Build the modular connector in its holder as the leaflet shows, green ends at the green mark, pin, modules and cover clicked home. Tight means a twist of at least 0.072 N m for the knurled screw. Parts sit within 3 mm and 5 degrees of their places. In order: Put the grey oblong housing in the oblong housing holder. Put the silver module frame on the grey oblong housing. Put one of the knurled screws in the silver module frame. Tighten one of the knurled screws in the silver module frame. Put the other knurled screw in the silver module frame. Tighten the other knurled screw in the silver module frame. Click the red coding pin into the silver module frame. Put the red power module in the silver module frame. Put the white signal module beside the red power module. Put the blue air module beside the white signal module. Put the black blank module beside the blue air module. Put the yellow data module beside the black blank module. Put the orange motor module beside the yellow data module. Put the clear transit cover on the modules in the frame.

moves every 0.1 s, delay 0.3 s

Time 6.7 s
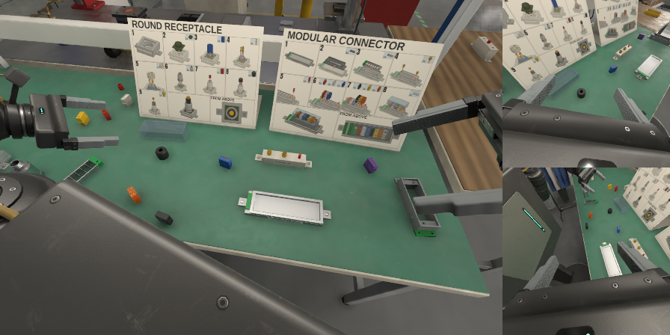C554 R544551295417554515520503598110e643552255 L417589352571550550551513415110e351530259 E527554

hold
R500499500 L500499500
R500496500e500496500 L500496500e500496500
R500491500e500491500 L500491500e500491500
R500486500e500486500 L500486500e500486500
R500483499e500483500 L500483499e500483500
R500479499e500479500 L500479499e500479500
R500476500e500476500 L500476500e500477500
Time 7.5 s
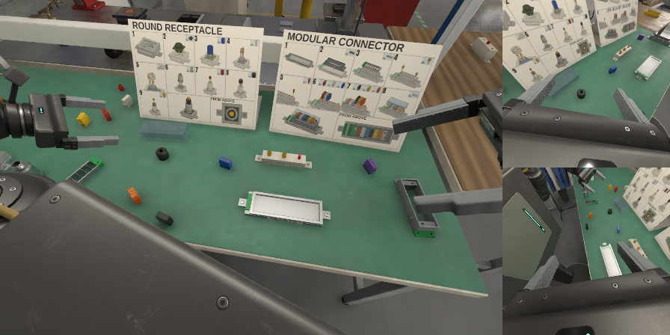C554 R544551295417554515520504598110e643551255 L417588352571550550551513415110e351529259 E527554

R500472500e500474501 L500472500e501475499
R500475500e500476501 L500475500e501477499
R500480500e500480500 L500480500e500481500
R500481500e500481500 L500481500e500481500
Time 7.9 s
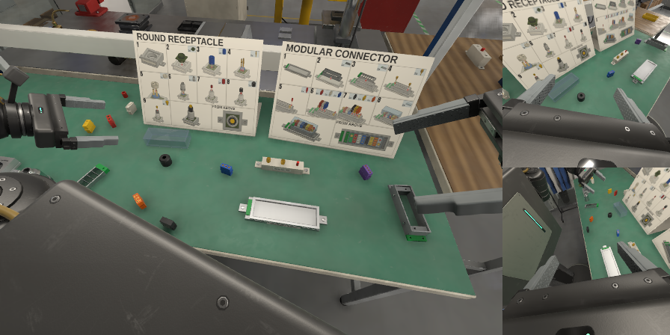C554 R544551295417554515520504598110e643550256 L417588352571550550551513415110e351528259 E527554

R500482500e500482500 L500481500e500481500
R500481500e500482500 L501481500e500481500
R500482500e500482500 L501481500e500482500
R501483500e500483500 L500483500e500483500
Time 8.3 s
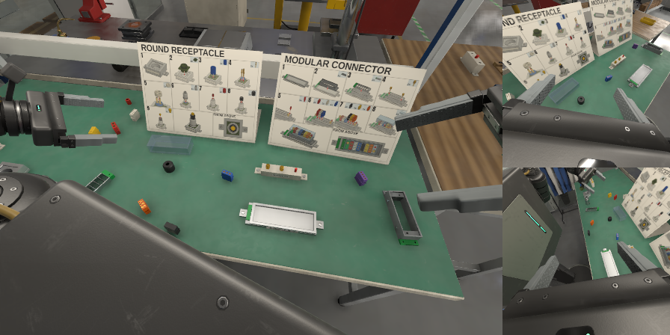C554 R544550295417554515520504598110e643550256 L417587352571550550551513415110e351529259 E527554

R501482500e500483500 L500483500e500483500
R500483500e500483500 L500483500e500483500
R500484500e500483500 L500484499e500483500
R500483499e500483500 L500483499e500482500
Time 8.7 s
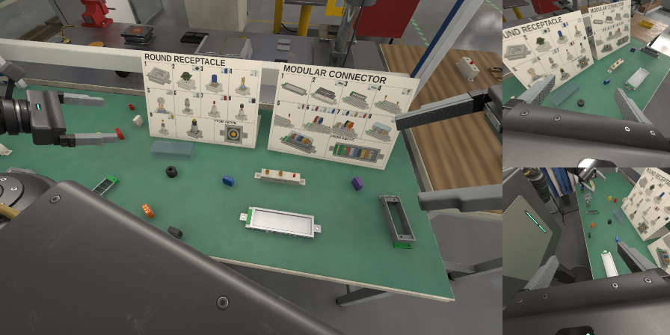C554 R544549295417554515520503598110e643549256 L417586352571550550551513415110e351528259 E527554

R500481499e500481500 L500481500e500481500
R500481500e500481500 L500480500e500481500
R500481500e500480500 L500481500e500481500
R500481500e500481500 L500481500e500481500
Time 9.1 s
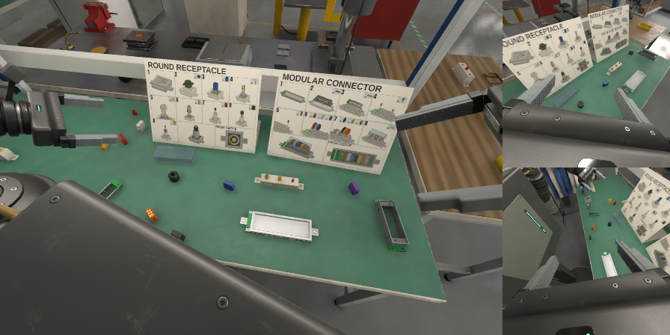C554 R544550295417554515520504598110e643551255 L417587352571550550551513415110e351529259 E527554

R500481500e500481500 L500481500e500482500
R500481500e500481500 L500481500e500482500
R500481500e500482500 L500481500e500482500
R500482500e500482500 L500482500e500482500
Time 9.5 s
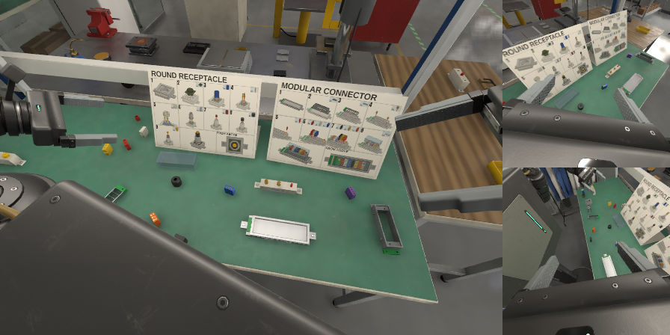C554 R544550295417554515520504598110e643550255 L417587352571550550551513415110e351529259 E527554

R500483500e500483500 L500483500e500482500
R500484500e500484500 L500484500e500483500
R500484500e500484500 L500484500e500484500
R500484500e500484500 L500484500e499485500
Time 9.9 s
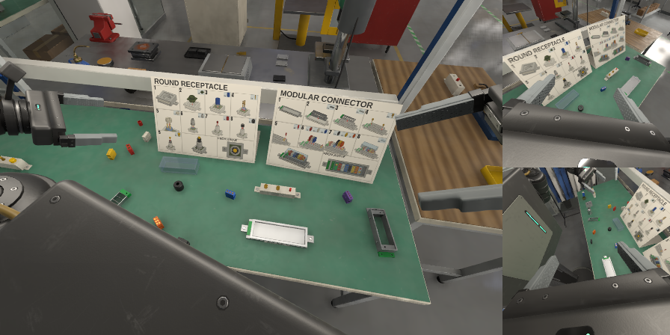C554 R544549295417554515520504598110e643549256 L417586352571550550551513415110e351528259 E527554

R500480499e500481500 L500480500e500481500
R500481499e500481500 L500481500e500480500
R500482500e500481500 L501481499e500481500
R501482500e500481500 L501481499e500481500
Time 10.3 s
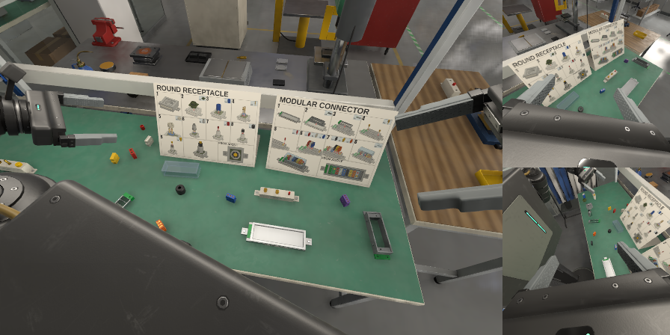C554 R544550295417554515520504598110e643549256 L417587352571550550551513415110e351528259 E527554

R501483500e500482499 L500483500e499481501
R500487500e501486499 L500488500e499484502
R500491500e500490499 L500491500e500489502
R500496500
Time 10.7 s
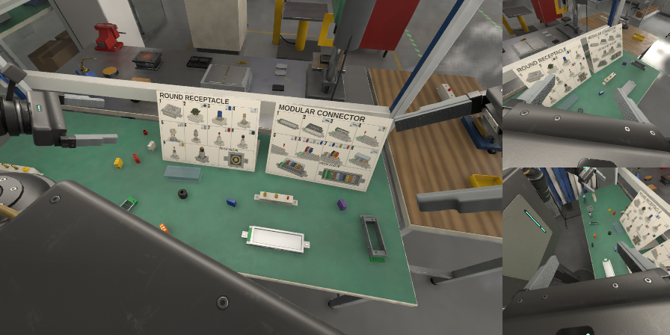C554 R544550295417554515520503598110e643551256 L417587352571550550551513415110e351529259 E527554

hold
hold
hold
R506513503500504499465
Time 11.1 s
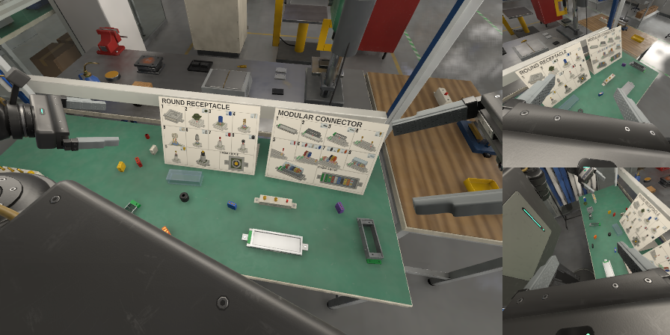C554 R544552295417554515520504598110e643552255 L417589352571550550551513415110e351530260 E527554

R513527506500508498500
R519538508499512497500
R522544510499514496500
R524548511499515496500
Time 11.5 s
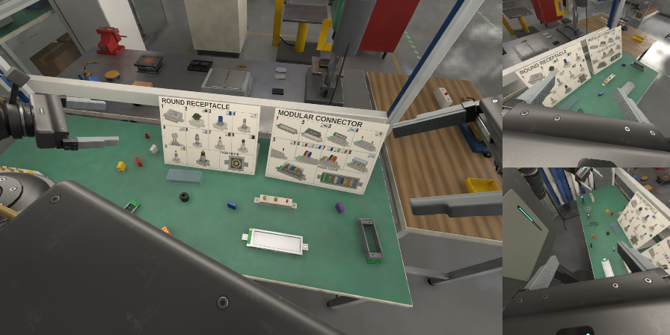C554 R546555296418555518524503597105e644553254 L417589352571550550551513415110e351530259 E527554

R524551512499515495500
R524551512498515495500
R524552512498516496500
R525551512498516496500
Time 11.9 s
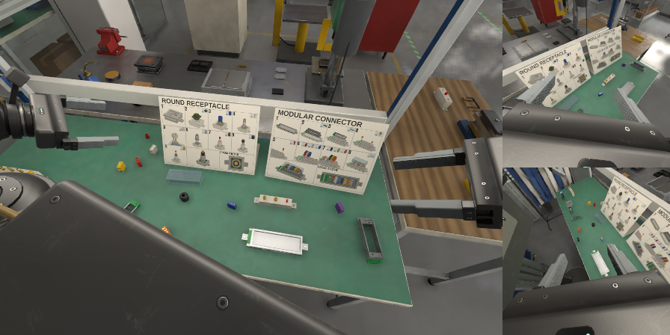C554 R555574301426559533543503590075e647562245 L417588352571550550551513415110e351530259 E527554

R526551511497516496500
R526551511497516496500
R525551511497516496500
R525550511497516496500
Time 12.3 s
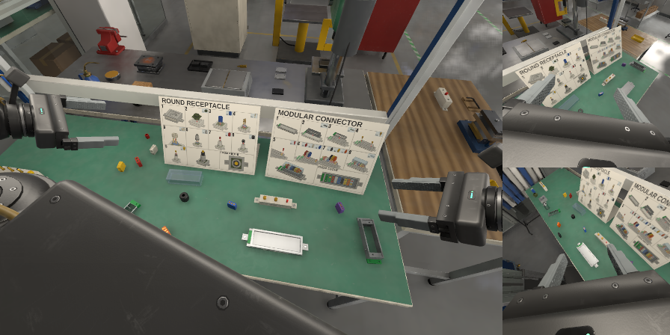C554 R565596306439564546562503578075e648574235 L417589352571550550551513415110e351530259 E527554

R525551511497516496500
R525551511497516497500
R526551510497516497500
R526551510497516497500
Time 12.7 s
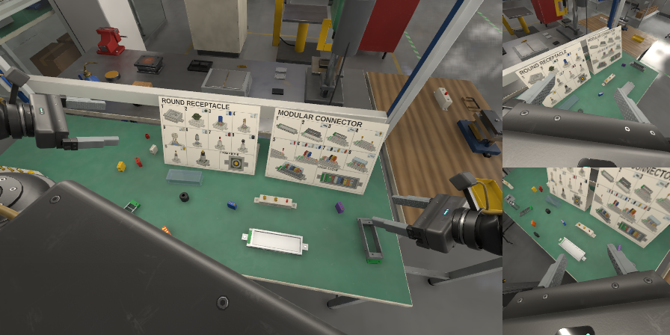C554 R576618310455570555579502562075e646585228 L417588352571550550551513415110e351530259 E527554

R525550510496516498500e489521491
R525550510496516498500e488520493
R526550511497516498500e487521495
R525551510496516498500
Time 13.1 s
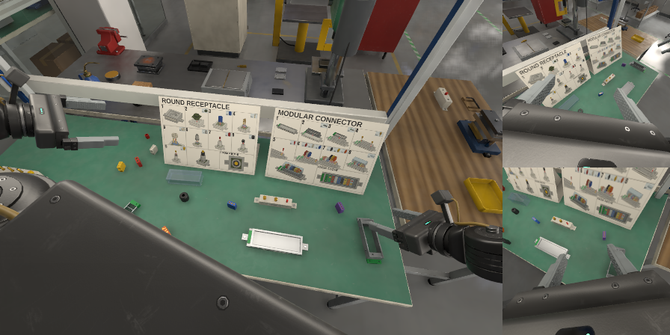C554 R587640314471574560591501542075e642595222 L417588352571550550551513415110e351530259 E527554

R524550510496516499500
R523547510497515499500
R521544508497514499500
R516540507497513499500
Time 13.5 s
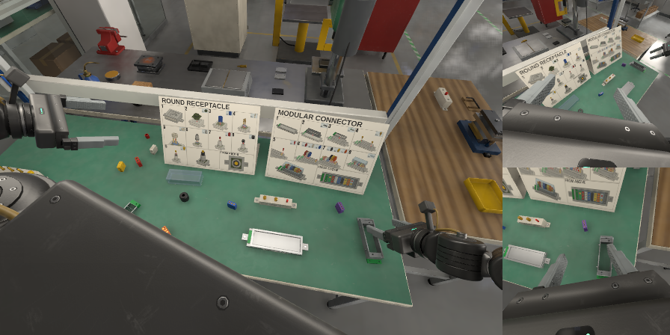C554 R599665319488579560598501518075e635606220 L417588352571550550551513415110e351530259 E527554

R512536505498511499500
R507530504499508500500
R503525502499505500500
R501514502500503500500
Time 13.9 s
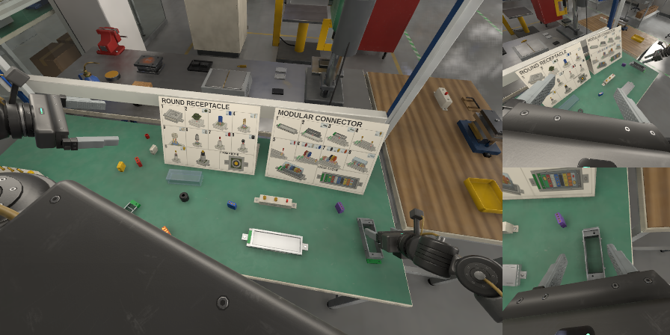C554 R606682321500582557600500500075e628614221 L417588352571550550551513415110e351530259 E527554

hold
hold
hold
hold
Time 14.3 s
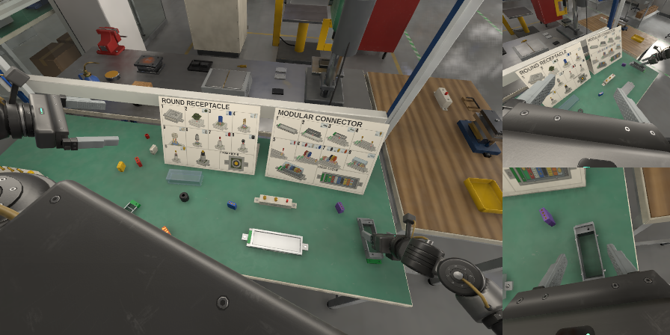C554 R607689321503583556600500495075e625616222 L417588352571550550551513415110e351530259 E527554

R501509500500500500486
R501519500
R501522500
R501520500
R501517500
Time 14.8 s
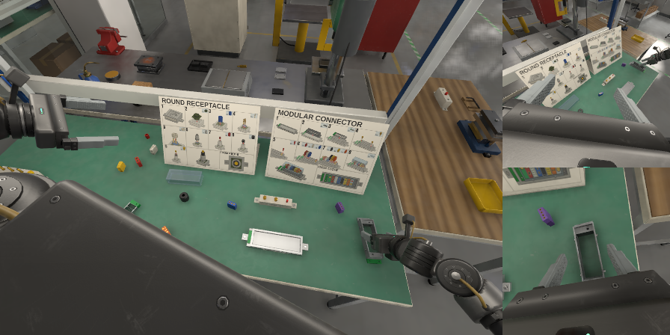C554 R608693322503583556600500495064e624618223 L417588352571550550551513415110e351530259 E527554

R500513500
R500507500
R500502500499500500500
R501500500
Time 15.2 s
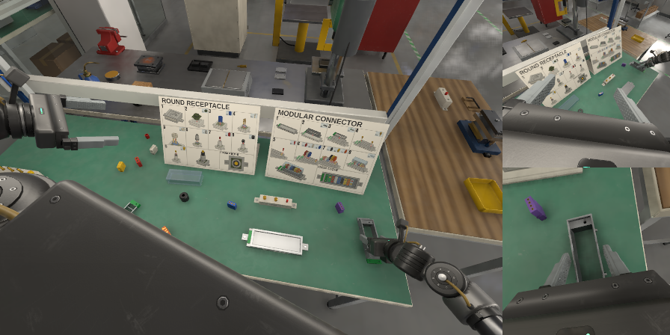C554 R608700322503583556600500495061e622619224 L417588352571550550551513415110e351530259 E527554

R501500500500500500460
R500500500500500500460
R500500499500500500460
R500500500500500500460
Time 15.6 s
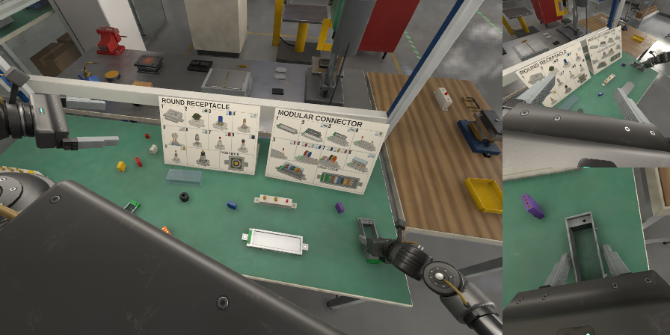C554 R608701322503583555600500495061e621620225 L417588352571550550551513415110e351530259 E527554

R500499500500500500490
R500494500500500500490
R500487500500500500490
R501479501
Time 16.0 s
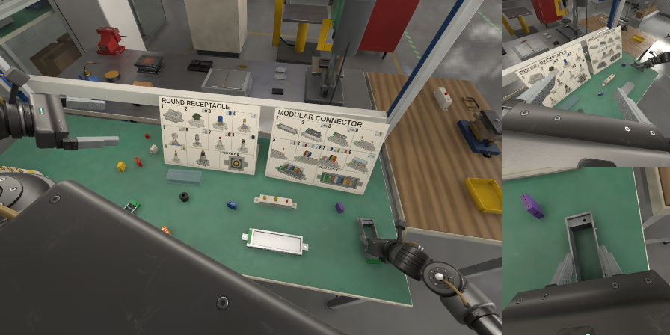C554 R608701322503583555600500495047e621620225 L417588352571550550551513415110e351530259 E527554

R500475500
R500482500
hold
hold
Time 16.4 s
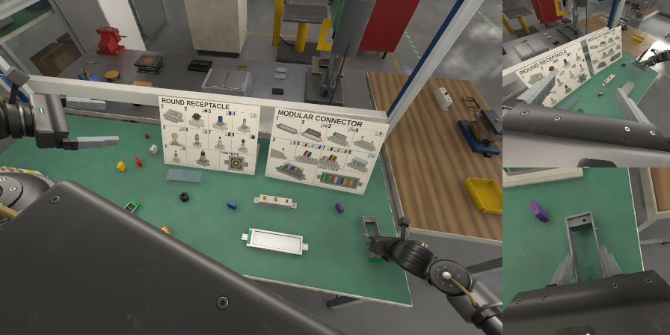C554 R608694322503583555600500495047e624617224 L417588352571550550551513415110e351530259 E527554

hold
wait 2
R499490500
R499481500
R501474500
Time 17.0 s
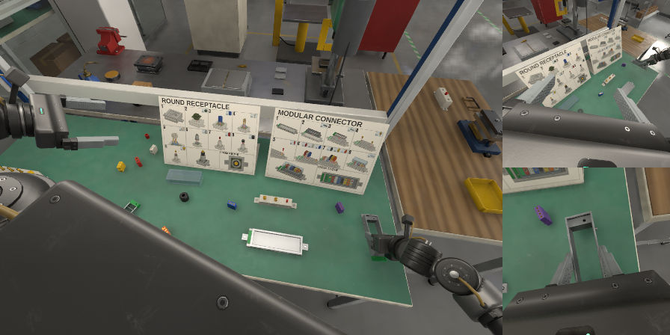C554 R608692322503583555600500495047e625617223 L417588352571550550551513415110e351530259 E527554

R501472500
R500473500
R499477499
R501485500
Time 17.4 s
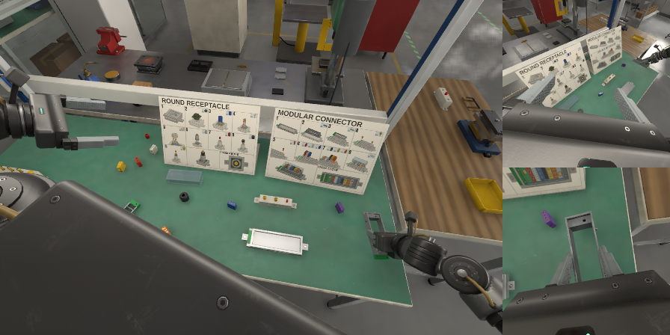C554 R608686322503583555600500495047e627615223 L417588352571550550551513415110e351530259 E527554

hold
hold
hold
R499499499
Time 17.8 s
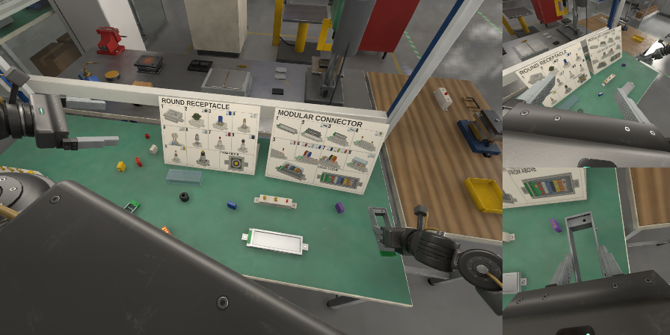C554 R608676322503583555600500494047e630611223 L417588352571550550551513415110e351530259 E527554

B500500495
B500500486
B500500475
B500500466
R502500499 L502499501 B500500457
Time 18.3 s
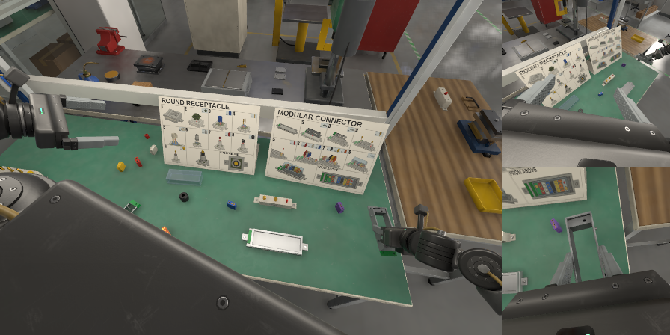C554 R608676322503583555600500495047e630611223 L417588352571550550551513415110e351530259 E527554

B500500448
L501500500 B500500441
R500500499501501500500 B500500436
L501500500 B500500430
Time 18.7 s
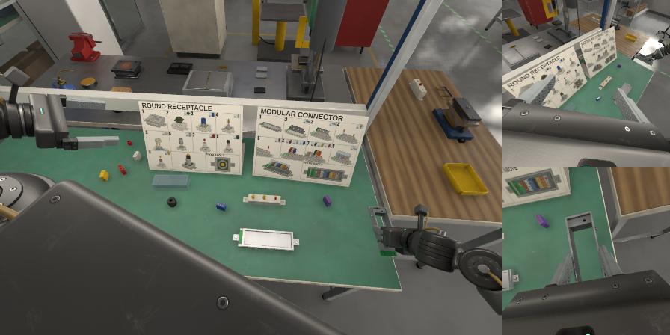C554 R608676321503583555600500495047e630611223 L417588352571549550551513415110e351530259 E527554

B500500425
R501499500 B500500423
B500500421
B500500420
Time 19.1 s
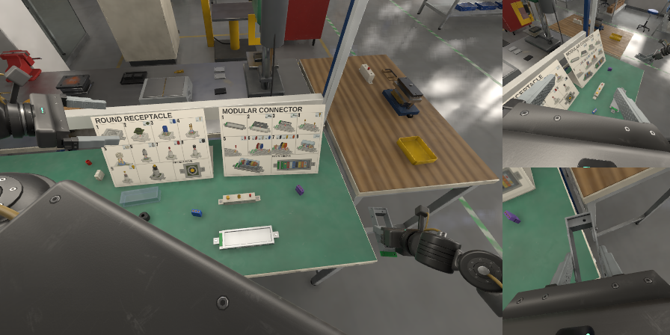C554 R608676321503583556600500494047e630611218 L418588353571549550551513415110e352530264 E527554

R500499499 B500500422
B500500423
B500500426
B500500432
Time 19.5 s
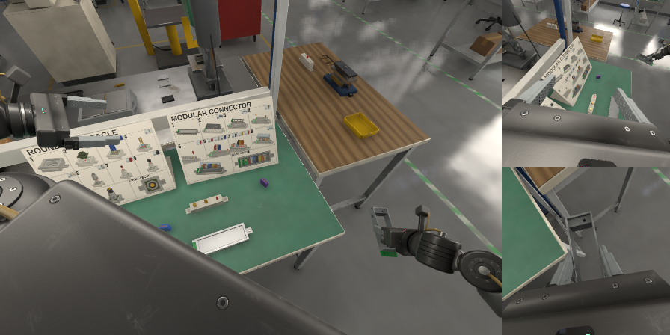C554 R608676321503583556600500494047e630611218 L418588353571550550551513415110e352530264 E527554

B500500438
R499499500 B500500445
L499500499 B500500451
B500500460
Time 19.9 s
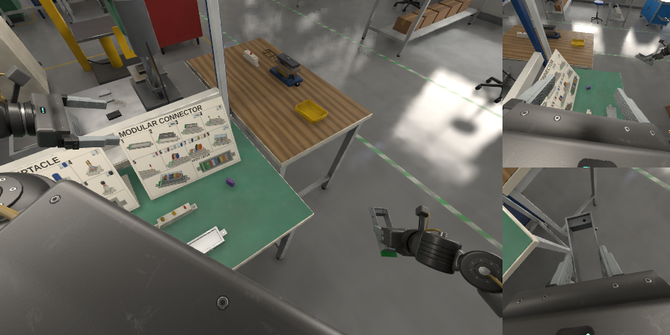C554 R608676321503583556600500494047e630611222 L418588353571550550551513415110e351530260 E527554

R499499501 L499500499 B500500469
B500500479
L498500499 B500500489
R499499500 B498500497
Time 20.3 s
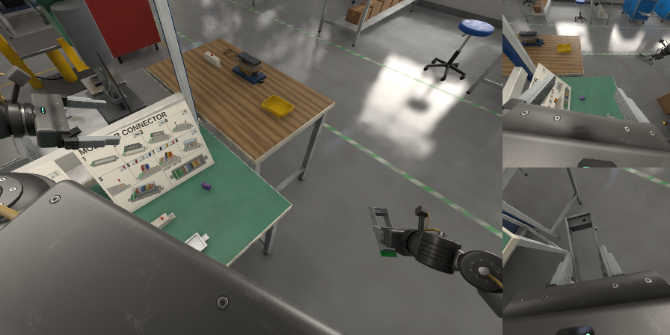C554 R608676321503583556600500494047e630611222 L417588353571550550551513415110e351530260 E527554

B493500500
B485500501
R499499498500499499500 B476500501
B468500501
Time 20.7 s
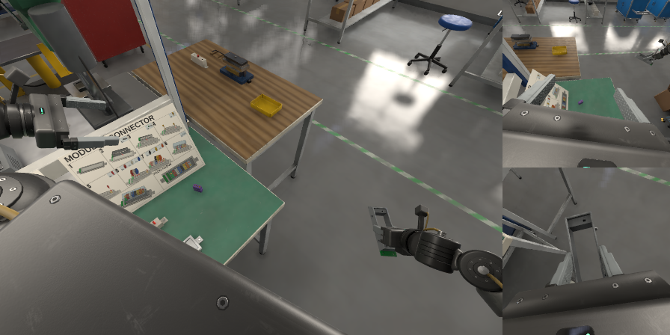C554 R608676321503583556600500494047e630611222 L417588352571550550551513415110e351530259 E527554

B462500500
B455500500
B449500500
B444500500
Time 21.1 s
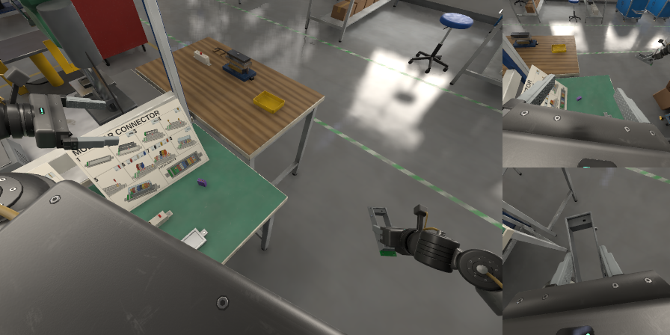C554 R608677321503583555600500495047e629611221 L417589352571550550551513415110e350530257 E527554

L499499498 B439500500
B436500500
B433500500
B430500500
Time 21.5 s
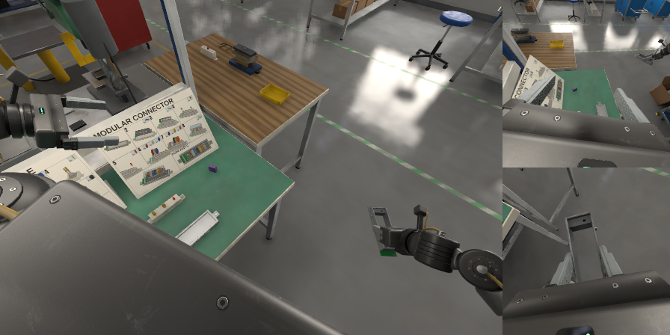C554 R608677321503583555600500495047e630611222 L417589352571550550551513415110e351530259 E527554

B430500501
B430500501
B432500500
B434500500
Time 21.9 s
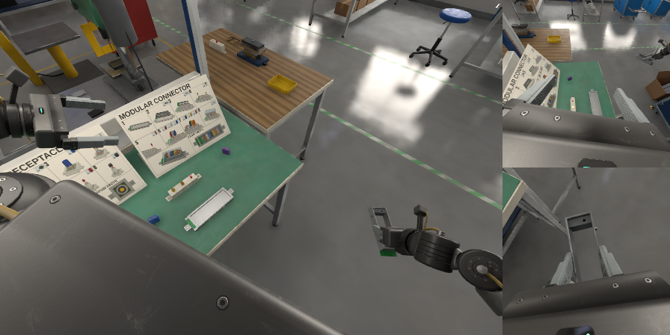C554 R608676322503583556600499495047e630611223 L417588352571550550551513415110e351530259 E527554

B437500500
B441500500
B445500500
B451500500
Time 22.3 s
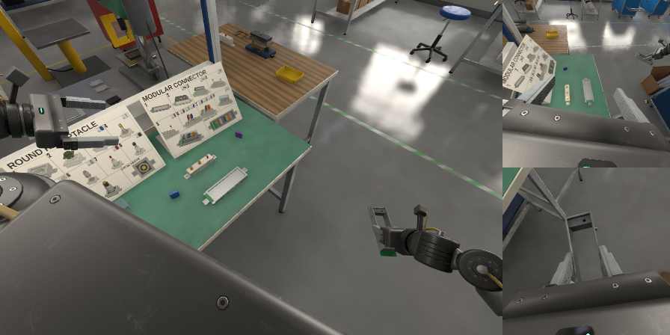C554 R608676322504583556600499495047e629611220 L417588352571549550551513415110e350530257 E527554

B457500500
B464500500
B472500500
B479500500
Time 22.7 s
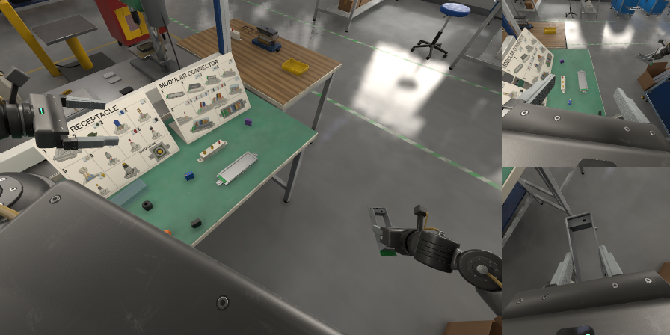C554 R608676322504583556600499495047e630611224 L417588352571549550551513415110e351530260 E527554

B487500500
B494500501
B499500504
B501500510
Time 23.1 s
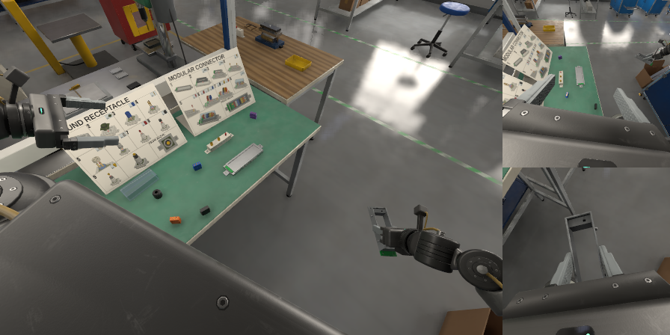C554 R608676322504583556600499495047e630611223 L417588352571549550551513415110e351530260 E527554

B501500517
B500500524
L498500498 B500500531
R498498500 B500500537
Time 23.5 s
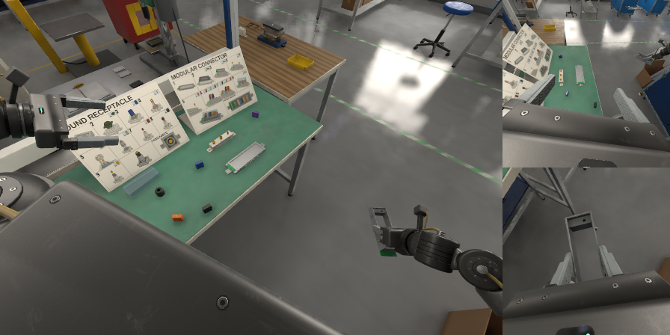C554 R608677322503583556600500495047e630611223 L417588352571550550551513415110e351530259 E527554

B500500543
B500500549
L499500500 B500500555
B500500559
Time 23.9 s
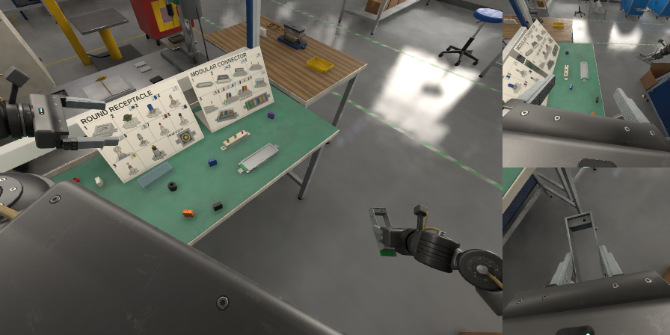C554 R608676322503583556600499495047e630611223 L417588352571550550551513415110e351530260 E527554

B500500564
B500500569
R499499500 B500500572
B500500576
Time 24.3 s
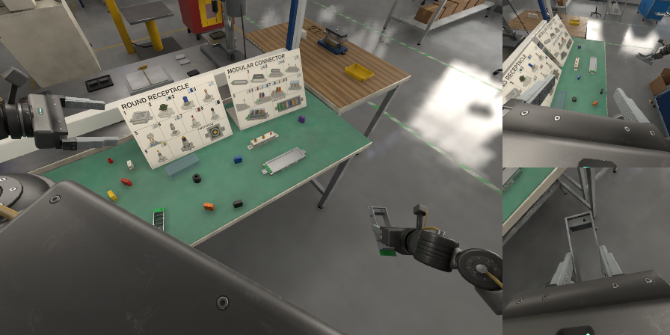C554 R607676322503583556600500495047e630611223 L417588352571550550551513415110e351530259 E527554

B500500577
B500500580
L499499499 B500500581
B500500584
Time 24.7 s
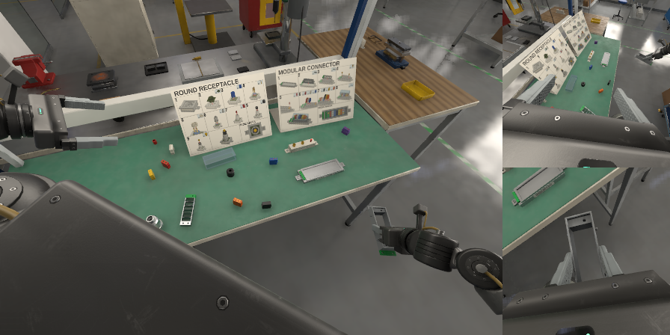C554 R607676322503583556600500495047e630611228 L417589352571550550551513415110e350530255 E527554

B500500583
B500500583
B500500582
B500500582
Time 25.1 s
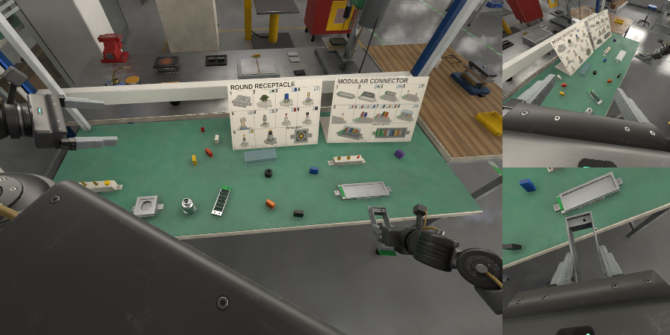C554 R607676322503583556600499495047e630611223 L416588352571550550551513415110e351529259 E527554

L500500499 B500500579
B500500575
B500500573
B500500571
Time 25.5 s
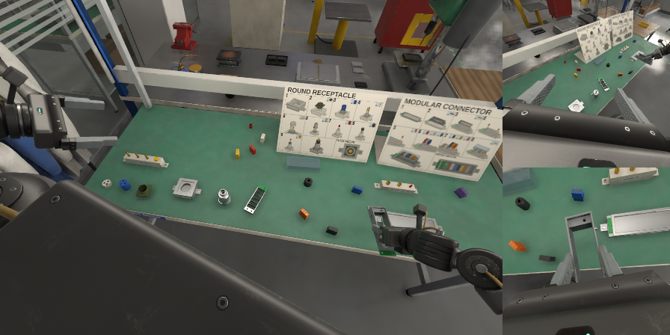C554 R607676322503583556600500495047e630611223 L416588352571550550551513415110e351529259 E527554

B500500566
L501500500 B500500561
B500500555
B500500550
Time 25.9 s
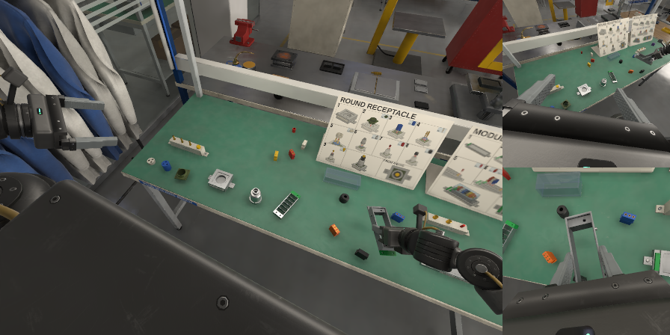C554 R607676322503583556600499495047e630611223 L416588352571550550551513415110e351529259 E527554

B500500545
R501499499 B500500538
B500500532
L501499500 B500500525
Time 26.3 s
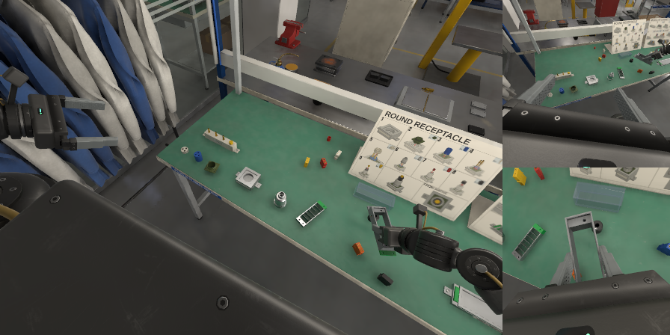C554 R607676322504583556600499495047e630611223 L417588352571549550551513415110e351530259 E527554

B500500519
R501500499 L501500500 B500500512
L501500501
hold
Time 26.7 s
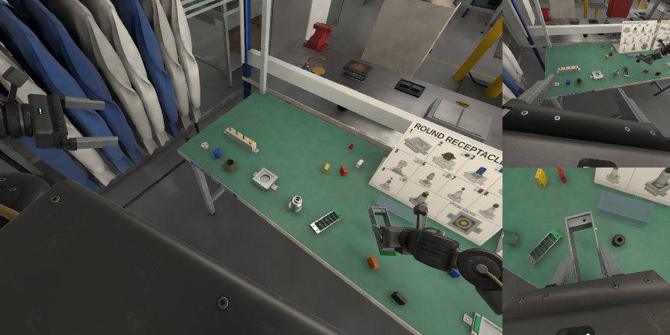C554 R608676322504583556600499495047e630611223 L417588352571549550551513415110e351530259 E527554

hold
hold
L500500499
hold
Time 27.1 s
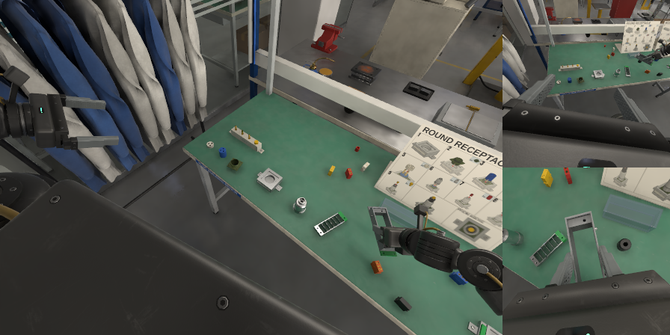C554 R608676322503583556600499495047e630611223 L417588352571550550551513415110e351530259 E527554

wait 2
E493500
E471498
E439497
E408495
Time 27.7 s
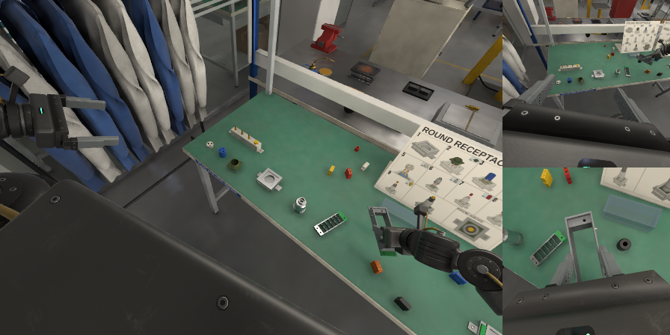C554 R607676322503583556600499495047e630611224 L416588352571550550551513415110e351530258 E527554

E389494
E390494
E410495
E443497
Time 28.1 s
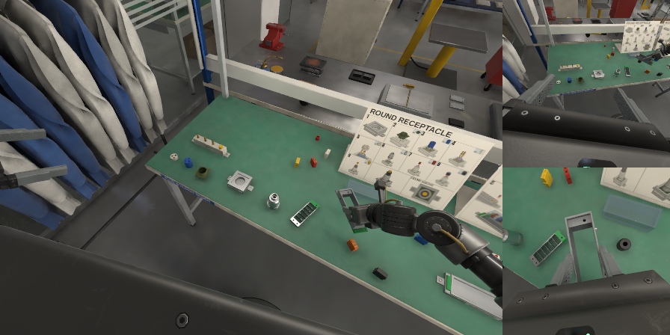C553 R581677348488583554598499522047e629612259 L389589326555550567572513432110e350530218 E511553

hold
hold
hold
hold
